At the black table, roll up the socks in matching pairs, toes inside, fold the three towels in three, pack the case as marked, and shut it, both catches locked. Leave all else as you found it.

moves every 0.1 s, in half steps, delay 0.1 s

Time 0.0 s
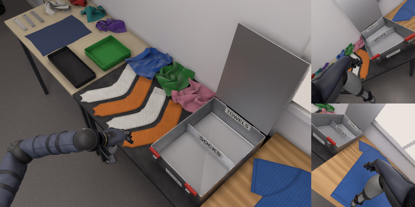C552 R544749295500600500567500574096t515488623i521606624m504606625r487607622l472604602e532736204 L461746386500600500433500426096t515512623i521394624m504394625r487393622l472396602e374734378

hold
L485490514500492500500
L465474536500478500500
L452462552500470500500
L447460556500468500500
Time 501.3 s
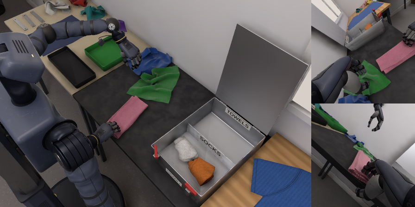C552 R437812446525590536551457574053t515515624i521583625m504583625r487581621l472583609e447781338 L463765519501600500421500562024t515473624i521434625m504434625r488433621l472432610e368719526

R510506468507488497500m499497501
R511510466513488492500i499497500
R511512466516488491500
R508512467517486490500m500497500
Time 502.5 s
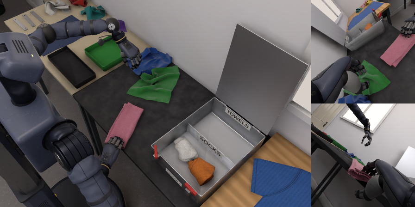C552 R445815429523567571520426564055t515512625i521582625m504582625r487582621l472584609e465765319 L463765519501600500421500562024t515473624i521434625m504434625r488433621l472432610e368718526

R514510488511492498500i500496500r500499501
hold
hold
hold
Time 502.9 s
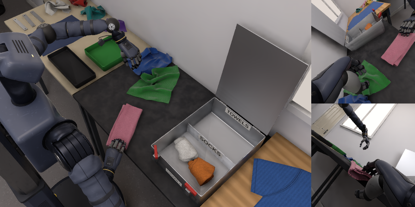C552 R446816428521561577516421559055t515512625i521582625m504582625r487582622l472584609e469763319 L463765519501600500421500562024t515473624i521434625m504434625r488433621l472432610e368718526

R501502498500500500500t500508500i500491500m500499500r500491499l500493500
R501500498t500512500i500488500m500499500r500488499l500489500
R502500501501500498500t500512500i500495500m500500501r500487499l500490500
R502500501t500504500i500498500m500499500r500495500l500498500
R500500503502500501500t501506498i500493499m500495499r500498499l500499500
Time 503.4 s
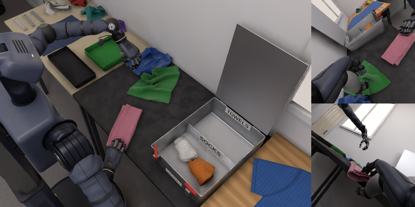C552 R447815428521560577515420558042t515523625i521577626m504581625r487575622l472574610e469763319 L463765519500600500421500562024t515473624i521434625m504434625r488433621l472432610e368718526

R500500503502500501500t500502500i500495500m500496500r500499499l500497500
R502500504503500500500t500503500i500492500m500489500l500496500
R502498504m500488500r501500500l500495500
R502498504503500500500t500502500i500493499m500489499
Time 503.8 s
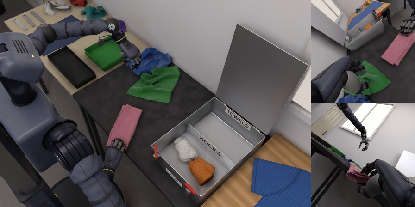C552 R447814428521558579515419556034t515526624i521574626m504576626r487574621l472571610e469763319 L463765519500600500421500562024t515473624i521434625m504434625r488433621l472432610e368718526

R502498504i500493499m500493499
R500498503503500500500t500504499i499495499m500497499l500497500
R500498503t501511497i499492498m500496498r499499500
Rt501517495i499490497m500494498
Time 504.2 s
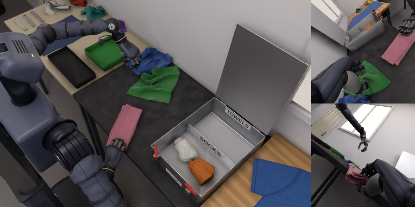C552 R447813429522556580514417554025t515529624i521568625m504569626r488574621l472567610e469764320 L463765519500600500421500562024t515473624i521434625m504434625r488433621l472432610e368718526

Rt501512496i500491498m500495498r500498500
Rt500505498m500496499l500499500
Rt500501500i500494499l500498500
R501502498497502500500t500498501i500496499m500498500
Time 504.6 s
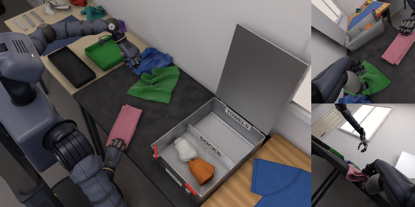C552 R447813430522556580514417554010t516541620i521565625m504567624r488572621l472565610e469764320 L463765519500600500421500562024t515473624i521434625m504434625r488433621l472432610e368718526

R501500498485502504500t500497501
R502496501473500508500t500497501i500497500
R502494501467500509500t499496501i500498500m500499500
R502494501466500510500
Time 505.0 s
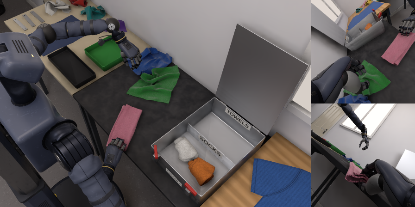C552 R447813429521564574517423561014t516537622i521565625m504567625r488572621l472563610e470762318 L463765519501600500421500562024t515473624i521434625m504434625r488433621l472432610e368718526

R502494501466500510500t500497501i500499500
R500494500467498509500t500498501
R498498499479498505500t500498501
Ri500499500m500499500
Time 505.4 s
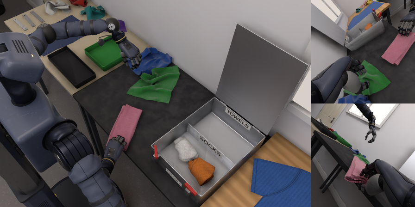C552 R447811429516581557521441578018t515533623i521565625m504567625r488572621l472563610e471759316 L463765519500600500421500562024t515473624i521434625m504434625r488433621l472432610e368718526

R498502499497500500500t500499500l500499500
Rt500499500
hold
R500502500497500500500t500502500i500497500
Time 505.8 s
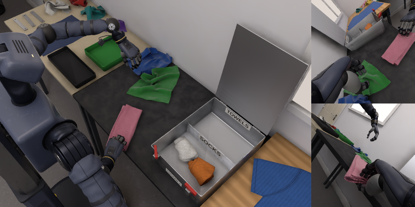C552 R447811429515583554521444580021t515531624i521566626m504568626r488572621l472563610e471759316 L463765519500600500421500562024t515473624i521434625m504434625r488433621l472432610e368718526

R500500503491500503500t501511497i499493498m500495499r500499500
R503496507482500505500t502521493i499487496m500492498r500498500
R503494507477500506500t503526489i499483494m500490497r500497499
R503496507475500507500r500497499l500499500
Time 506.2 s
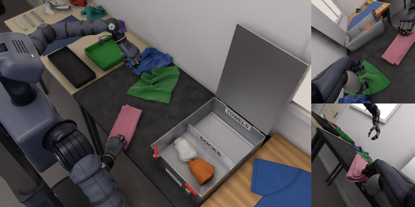C552 R447811429514586549522449583009t516540622i521563625m504565625r488571621l472562610e473759317 L463765519501600500421500562024t515473624i521434625m504434625r488433621l472432610e368718526

R501496506475500507500r500497500
R501496506475500507500i500484495m501493498l501498500
R501498506475500507500t502518491
R499498504478500507500t502519491i499484495r500498500e525502534
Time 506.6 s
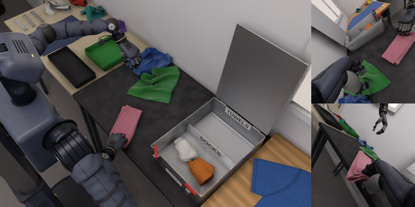C552 R448810430510594534525465590005t516543621i521563625m504562624r488567621l472561610e477760322 L463765519500600500421500562024t515473624i521434625m504434625r488433621l472432610e368718526

R499500502485500504500i499484494m500493497r500498500l500499500
Rt502520490r500498500
Ri499483494r500498500l500499500
Rr500498500
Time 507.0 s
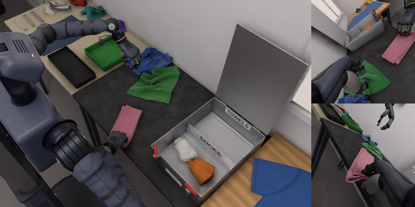C552 R448809431507597524526475593004t517542621i522562625m504562624r488565621l473560610e481760327 L463765519500600500421500562024t515473624i521434625m504434625r488433621l472432610e368718526

Rr500498500
Rr500497499
R500500500t502521490m500493498
R505482511497498500500
R510462521494496501500r500499500l500499500
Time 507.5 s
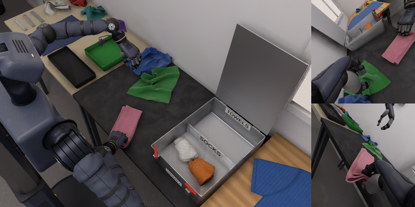C552 R448809430507597524526475594004t516542622i521562625m504561624r488562620l473559610e481760327 L463765519500600500421500562024t515473624i521434625m504434625r488433621l472432610e368718526

R511450530493496503500m501493497
R511448530493496503500
R511448530493496503500r500499500
R511448527492496501500
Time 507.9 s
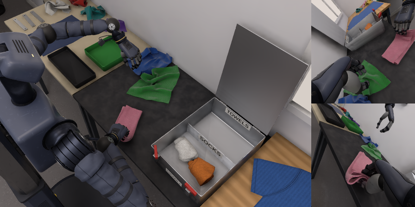C552 R450800436505598519523480595004t517542622i521562625m504561625r488561620l473558610e485759334 L463765519500600500421500562024t515473624i521434625m504434625r488433621l472432610e368718526

R511448527492498501500
R513448531494496501500r500499500
R516442536492494501500e537482562
R523434540492492501500r500499500
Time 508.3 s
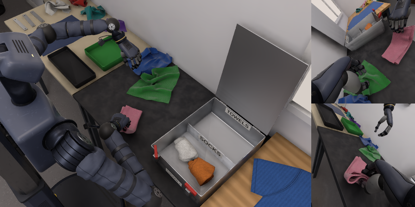C552 R452789441503599514521485597004t517542622i521562625m505560624r488560620l473558610e490759345 L463765519500600500421500562024t515473624i521434625m504434625r488433621l472432610e368718526

R526428543492490501500r500499500
R526430543490488500500
R526430543490488500500r500499500
R525428544491490503500t501522489i499482494r500499500
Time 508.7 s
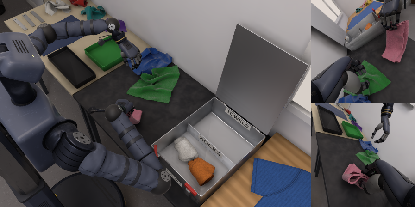C552 R457775450502600508514492599004t517542622i521562625m505560624r488559620l473558610e499752359 L463765519500600500421500562024t515473624i521434625m504434625r488433621l472432610e368718526

R524428543491490503500
R526430540492488501500r500499500
R539430525493486500500m500493497r500499500l500499500
R550428508493484500500
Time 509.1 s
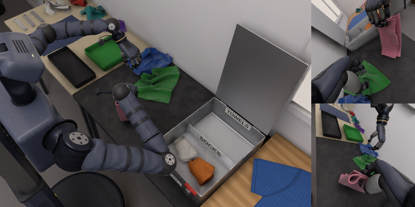C552 R462760459500600501506499600004t517542622i521561625m505560624r488558620l473558610e504743373 L463765519500600500421500562024t515473624i521434625m504434625r488433621l472432610e368718526

R556428497494484501500t501523489r500499500
R556430497496484499500r500499500
R557430498496482499500r500499500
R556430500493482500500r500499500
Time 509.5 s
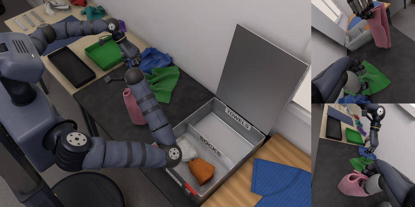C552 R473744460501600497494503600004t518542622i521561626m504559624r488557620l473557610e508732374 L463765519500600500421500562024t515473624i521434625m504434625r488433621l472432610e368718526

R554430499493482500500r500499500
R556432497494482498500r500499500
R562448487492482497500r500499500
R569466478490484498500r500499500
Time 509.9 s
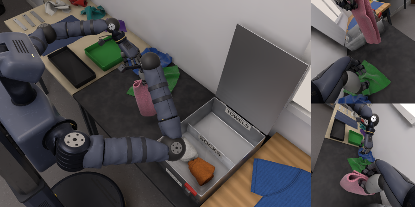C552 R486730459502600492480508598004t518542622i521562626m504559624r488556621l473557610e511723377 L463765519500600500421500562024t515473624i521434625m504434625r488433621l472432610e368718526

R571478471488484496500m500493498r500499500
R571478471489482495500r500498500
R571476471489482495500i499481493l500499500
R571476471488482496500t500524488e506460492
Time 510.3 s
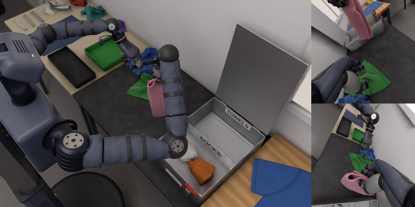C552 R501724454506599485468516593004t519542622i521561626m504558624r488555621l473557610e512717375 L463765519500600500421500562024t515473624i521434625m504434625r488433621l472432610e368718526

R570478473488482496500r500498499e506448487
R569478470489484495500e505446489
R569486460492486494500e505458479
R569494450492488494500e503466468 Le500498500
